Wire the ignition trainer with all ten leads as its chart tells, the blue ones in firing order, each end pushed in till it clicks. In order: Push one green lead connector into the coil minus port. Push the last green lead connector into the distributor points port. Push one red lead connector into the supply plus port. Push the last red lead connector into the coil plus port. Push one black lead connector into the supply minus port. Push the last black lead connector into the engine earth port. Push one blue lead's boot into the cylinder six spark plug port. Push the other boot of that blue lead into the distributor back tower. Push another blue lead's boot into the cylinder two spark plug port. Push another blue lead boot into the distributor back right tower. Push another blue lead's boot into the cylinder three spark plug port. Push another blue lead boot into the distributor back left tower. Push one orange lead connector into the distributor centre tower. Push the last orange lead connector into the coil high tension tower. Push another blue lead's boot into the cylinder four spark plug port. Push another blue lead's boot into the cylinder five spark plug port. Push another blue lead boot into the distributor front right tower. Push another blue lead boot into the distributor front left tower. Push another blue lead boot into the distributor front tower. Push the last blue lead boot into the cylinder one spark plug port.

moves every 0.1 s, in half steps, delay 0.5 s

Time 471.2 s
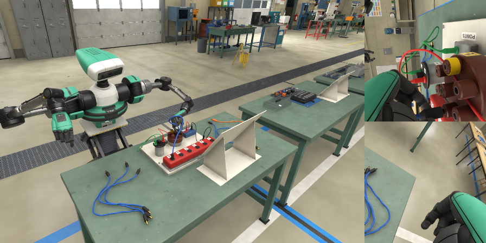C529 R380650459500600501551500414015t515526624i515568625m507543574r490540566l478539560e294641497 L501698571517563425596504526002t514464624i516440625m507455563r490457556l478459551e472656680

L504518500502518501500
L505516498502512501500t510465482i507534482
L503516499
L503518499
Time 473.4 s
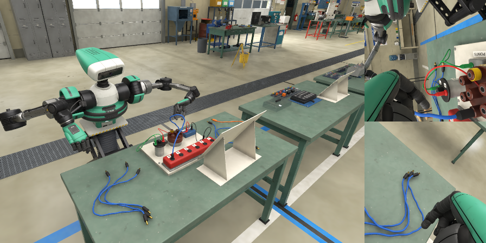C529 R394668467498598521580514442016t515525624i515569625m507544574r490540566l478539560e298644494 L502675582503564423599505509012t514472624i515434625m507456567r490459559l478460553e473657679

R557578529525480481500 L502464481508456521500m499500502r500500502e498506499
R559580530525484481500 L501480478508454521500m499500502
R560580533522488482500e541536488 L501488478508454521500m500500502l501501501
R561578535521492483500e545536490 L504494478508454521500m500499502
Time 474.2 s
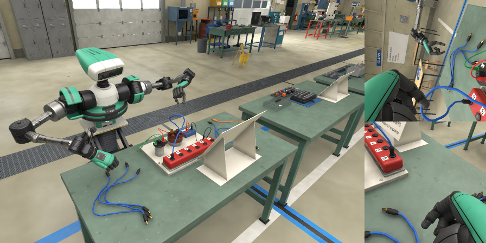C529 R419701481505584553597507479016t515525624i515569625m507544574r490540566l478539560e313657487 L503650578523576440575525561014t515474624i515433625m506457573r490459566l478461559e472656680

R556534542502502496500 L505498480508454521500
R542520533 L505498480508454521500
R526514524e521502497 L507498481508454521500
R512506512 L504498482508454521500
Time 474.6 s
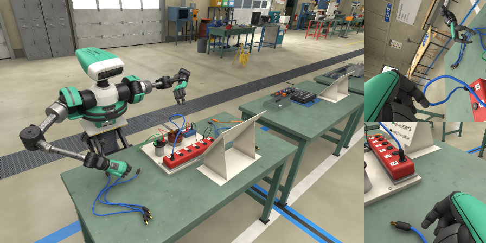C529 R433715491511577563598501482016t515525624i515569625m507544574r490540566l478539560e324666486 L504650574528584454546530583015t515474624i515433625m506456574r490459566l479461560e472654680

L505498485508454521500
L505498485509454522500
L504498486509454522500
R500500500 L506498487508454521500
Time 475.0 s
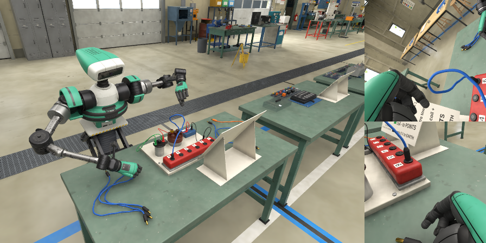C529 R443720498512576564598500481016t515525624i515569625m507544574r490540566l478539560e331669486 L506650570527591469511529595015t515474624i515433625m506456574r490459566l479461560e474651678

L506500487508454521500
L506500487510454520500
L505500489510456520500
L504500491509460519500
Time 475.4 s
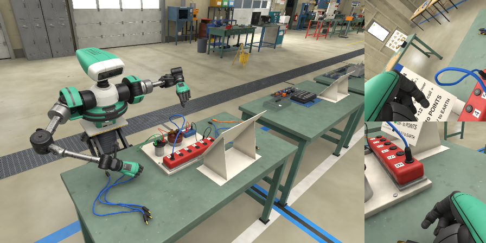C529 R443720499512576563598500481016t515525624i515569625m507544574r490540566l478539560e332669486 L507649568520597483474522594015t515474624i515433625m506456574r490459566l479461560e480647672

L503502493506466516500
L503502495504476511500e508486477
L503502495504486506500
L501500498503494504500
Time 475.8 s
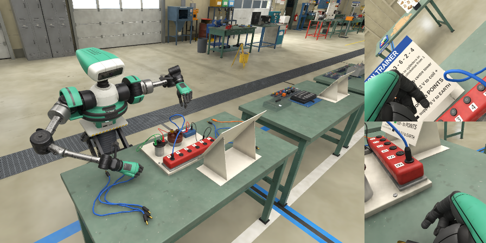C529 R443720499512576563598500481016t515525624i515569625m507544574r490540566l478539560e332669486 L508650566508600495442509581015t515474624i515433625m506456574r490459566l479461560e486643663

hold
L500500500500500500500
hold
hold
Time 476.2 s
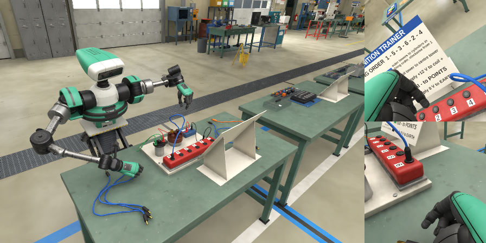C529 R443720499512576563598500481016t515525624i515569625m507544574r490540566l478539560e332669486 L508650564500600499427501568015t515474624i515433625m506456574r490459566l479461560e488640658

R499502502
R498506504500498500500
R499510506
R499508506
R497508505
R497508505499498502500
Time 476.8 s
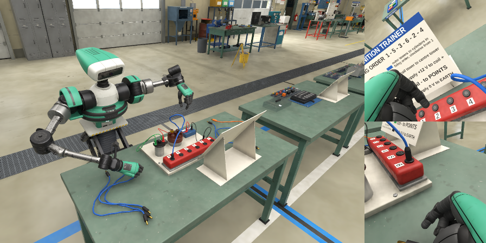C529 R443721499512576563598500481016t515525624i515569625m507544574r490540566l478539560e332669486 L508650564499600499426500568015t515474624i515433625m506456574r490459566l479461560e488640657

R497510505
R500510504
R498510504
R498510504
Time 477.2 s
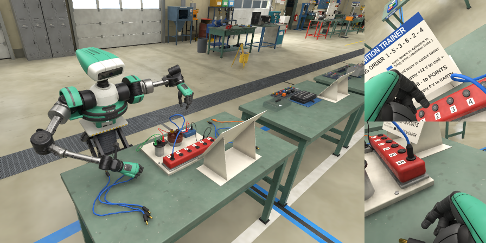C529 R443723500512576563598500482016t515525624i515569625m507544574r490540566l478539560e332670486 L508650564499600499426500568015t515474624i515433625m506456574r490459566l479461560e488640657

R499510502
R499510502498498499500
R500508500
R500508500500500500500
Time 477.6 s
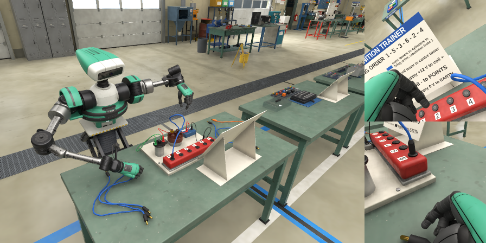C529 R442725501510577563599501483016t515525624i515569625m507544574r490540566l478539560e332671487 L508650564499600499426500568015t515474624i515433625m506456574r490459566l479461560e488640657

R500510500
R499510502
R499510502
R500510500
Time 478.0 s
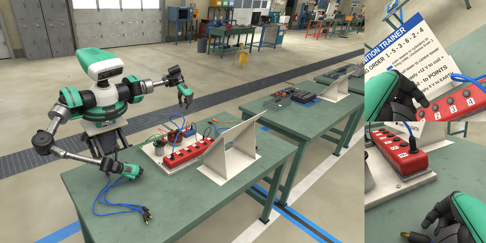C529 R442727501510577563599500484016t515525624i515569625m507544574r490540566l478539560e333672487 L508650564499600499426500568015t515474624i515433625m506456574r490459566l479461560e488640657

R500498500
hold
Rt499500501
hold
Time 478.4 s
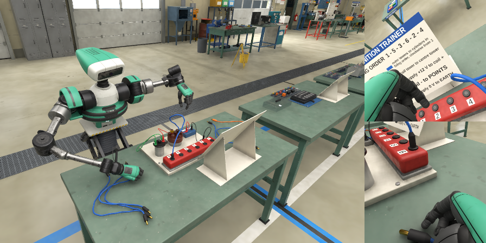C529 R442729501510577563599500484016t516525624i515569625m507544574r490540566l478539560e333673487 L508650564499600499426500568015t515474624i515433625m506456574r490459566l479461560e488640657

hold
hold
hold
hold
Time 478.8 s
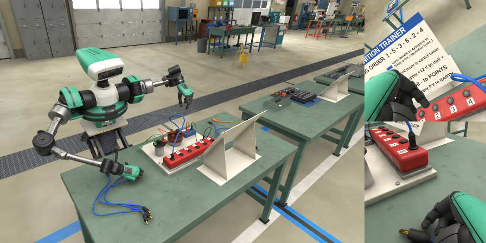C529 R442729501510577563599500484016t515525624i515569625m507544574r490540566l478539560e333673487 L508650564499600499426500568015t515474624i515433625m506456574r490459566l479461560e488640657

R499502502t499500499
R497506501500502500500
R497508501
hold
Rt498499500
Rt499502500i500496499
Rt500510498i501489497m500500498r500500497l501500498
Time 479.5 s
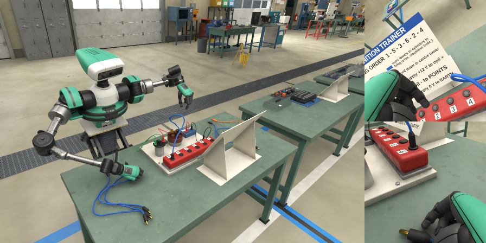C529 R442729501511577563599500483015t516526624i515569625m507544574r490540566l478539560e333673487 L508650564499600499426500568015t515474624i515433625m506456574r490459566l479461560e488640657

Rt500518496i502482495m500500497
Rt500519494i502483494m500500497r500500497l501500497
R502504501t499515495i502487495m500500497r500500497l501500497
Rt499515495i502486495m500500497r500500497
Rm500500497r500500497l500500498
Rt499515495m500500497r500500497l500500498
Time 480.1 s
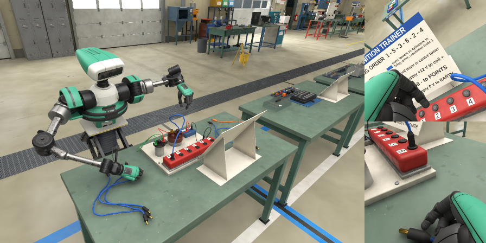C529 R442730501511577563598501483008t517530623i516562624m507544573r490540565l479539559e332673487 L508650564499600499426500568015t515474624i515433625m506456574r490459566l479461560e488640657

Ri502485495m500500497l500500498
Rt499516495m500500497r500501497l500501498
hold
R499500502m500500497l500501499
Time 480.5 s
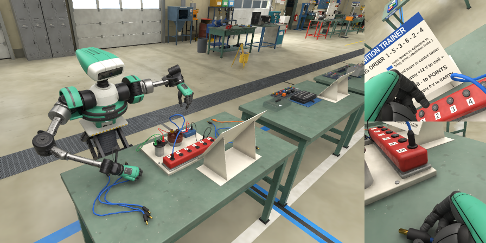C529 R442730501511577563598500483003t518534623i516559623m507544568r490540561l479539555e333673487 L508650564499600499426500568015t515474624i515433625m506456574r490459566l479461560e488640657

R499480502
R498452504i503485494m499501498r500501499l500501499
R499418506t500509497i502491497
R498400514t500507498i501493498l500501499
R498394523497496496500t500505499i500495499r499501499l500501499e487452490
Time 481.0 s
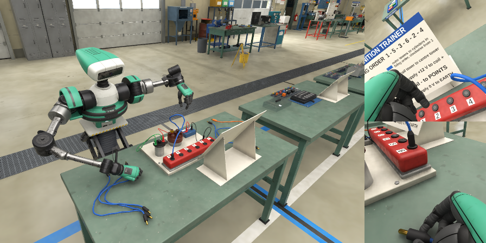C529 R442730501511577563598500483003t517534623i516559624m507544565r490541557l479540552e332673487 L508650564499600499426500568015t515474624i515433625m506456574r490459566l479461560e488640657

R498398532494492495500t501508498i501493498
R497406543487486490500t501510497i501490497
R497414554481480484500t502513496i502488496
R496426560474476481500t502514495i502486494r500501500
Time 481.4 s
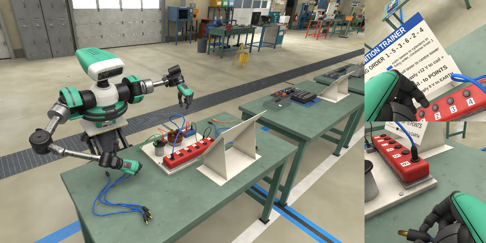C529 R442717502511577563598500482004t516533623i517559624m506545563r490542557l478541551e331669486 L508650564499600499426500568015t515474624i515433625m506456574r490459566l479461560e488640657

R499438564472474480500t502516494i503485494
R503450568471472477500t501513495i502488495e511478496
R507460570471470477500t501507498i501494498e520480496
R513466570469470477500t500504499i500496499e529484496
